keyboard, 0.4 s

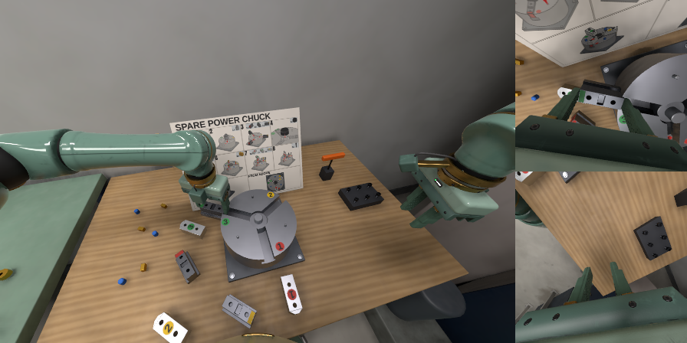R 345 341 194, 0 100 0, 9 0 100, 33. L -131 430 273, 0 100 0, 96 0 -27, 76. Base. Camera 538, 0 72 69, 100 0 0

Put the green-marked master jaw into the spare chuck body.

L> d3 r1 s1 x12
